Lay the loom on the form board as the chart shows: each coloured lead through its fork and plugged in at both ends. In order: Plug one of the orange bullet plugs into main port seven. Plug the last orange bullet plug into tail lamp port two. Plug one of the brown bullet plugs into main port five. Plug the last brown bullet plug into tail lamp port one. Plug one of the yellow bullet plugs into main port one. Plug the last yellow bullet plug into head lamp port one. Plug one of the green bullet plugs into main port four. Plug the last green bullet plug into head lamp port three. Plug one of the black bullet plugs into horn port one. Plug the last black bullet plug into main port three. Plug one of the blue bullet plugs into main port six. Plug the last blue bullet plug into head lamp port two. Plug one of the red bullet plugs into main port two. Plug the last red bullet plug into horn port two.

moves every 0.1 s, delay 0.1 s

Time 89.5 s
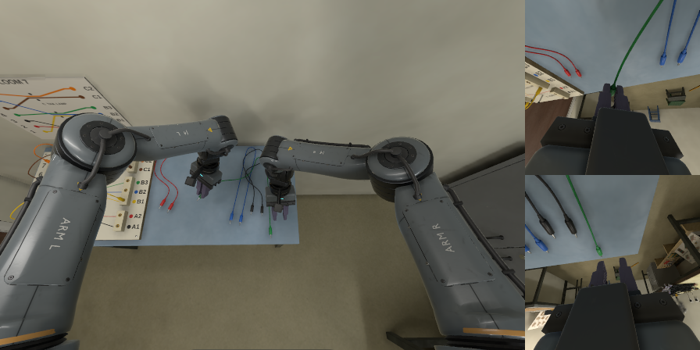C569 R512695283503586450600500506025e559588285 L442686305469586461578500438010e431575288 E500569

R482516500 L473500539500513500500
R488513500e482506495 L480500531501510500500
R493508500 L488501520501507500500
R497504501 L495501510
hold
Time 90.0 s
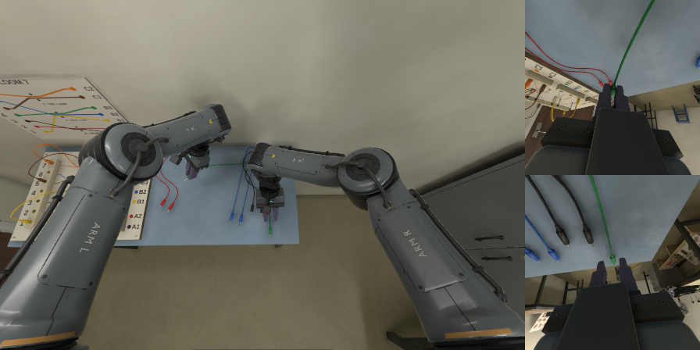C569 R505702283503586450600500506025e547593282 L431686321463587467565499424010e440580287 E500569

hold
hold
R501506491
R501512482500501500500
R501515477
R501515480e512515493
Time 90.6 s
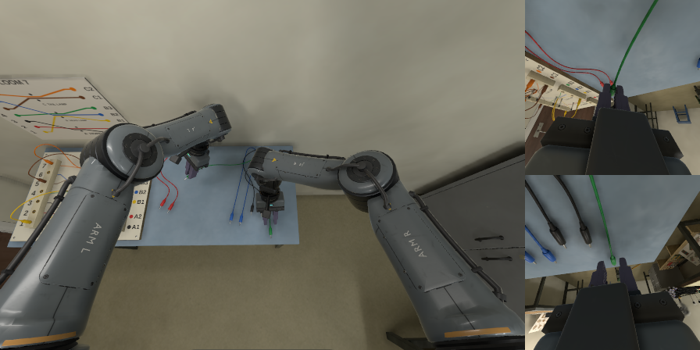C569 R505705279503586450600500506025e548596281 L431686321462587467565500424010e440580287 E500569

R501514487
R501511494
R500505499
hold
R500501500501500500474
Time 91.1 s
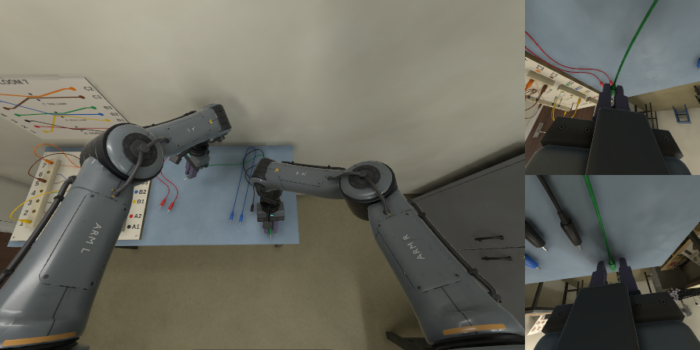C569 R505711273503586450600500505025e550601279 L431686321462587467565500424010e440580287 E500569

hold
hold
hold
hold
hold
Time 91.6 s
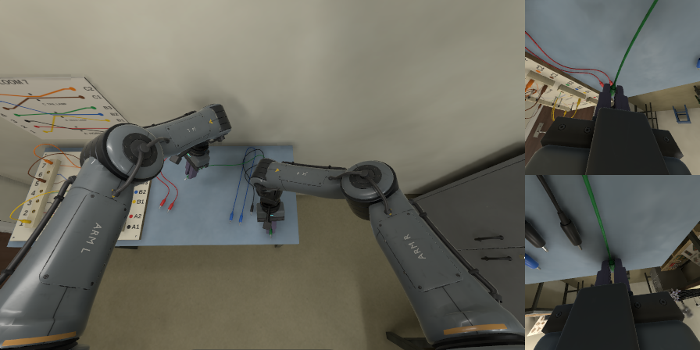C569 R505711273503587451600500505011e551601279 L431686321462587467565500424010e440580287 E500569

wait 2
R499492500 L499495498501501497500
R501482500501499501500 L500489498503503493500
R506472501505495506500 L501480498506504488500e445464500
R514466501510491510500 L504473496508504483500e428464492
R519468501515488513500 L506469496509505480500e426467483
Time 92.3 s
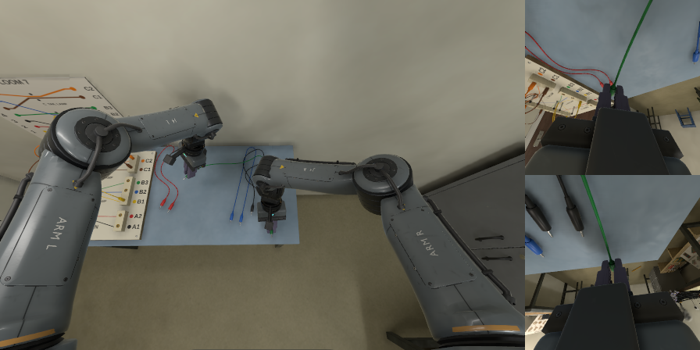C569 R506706273502588452600502507010e559596282 L431683320468590471562498422010e426570288 E500569

R519473500517486515500 L506468495508506480500e432477477
R519475499517485516500 L506469493508506480500e436485471
R520474499517485516500 L506471491509505480500e440489466
R519473499517486516500 L506473489509505481500
R520474499517486516500 L507476484508505481500
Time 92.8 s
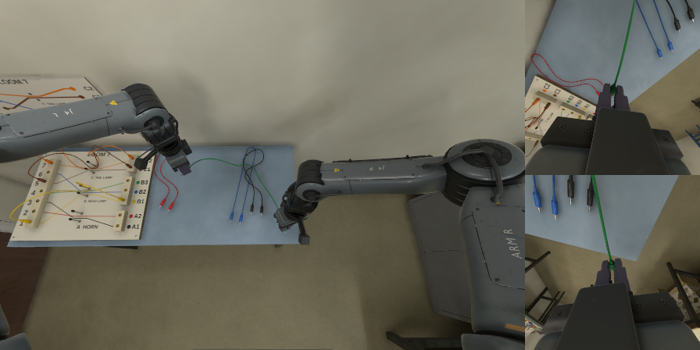C569 R517688274483597483590522538010e592582279 L434664317504600491551490414010e389558275 E500569

R520473499517485516500 L509480479508506480500
R519473499517485516500 L510484476509506480500
R519473499517485516500 L511487471509505480500
R519472499518485516500 L512490466508505480500
R519472499518485516500 L513493464508506481500
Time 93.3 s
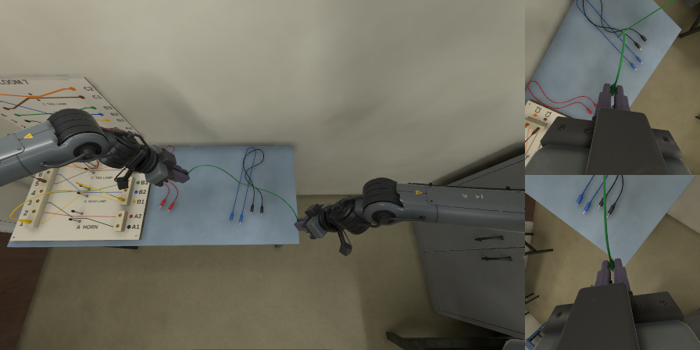C569 R527674274459591504569528567010e624575257 L439654307536593505538490408010e365560251 E500569

R519472498517485516500 L513493464509506481500
R519472497517485516500 L512493463509506480500
R519472497518485516500 L511492462509506480500
R519471497517485516500 L511492463509505481500
R519472497516486515500 L511493465508505482500
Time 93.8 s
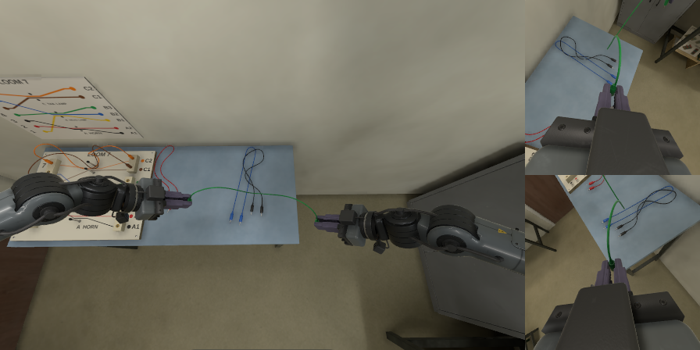C569 R537658273431571516539517590010e641571223 L445650287568572513525494403010e353567223 E500569

R515479497513489512500 L508494473506504486500
R510487498508492509500 L505496482504503491500
R505494500504496505500 L502497492502501495500
R502498501501499501500 L501499498
hold
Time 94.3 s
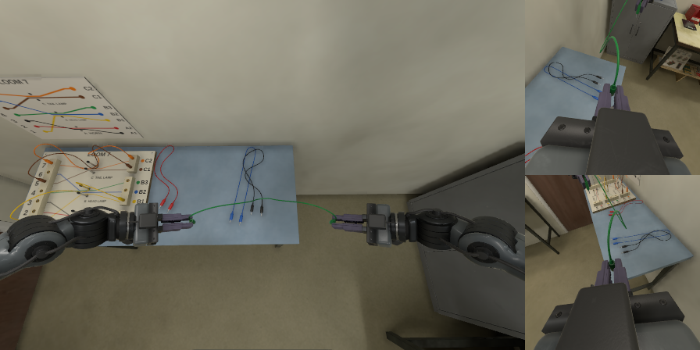C569 R545646271415550516518500598010e643569209 L450646272585551514517500401010e351569210 E500569

hold
hold
hold
B500502500
B501507500
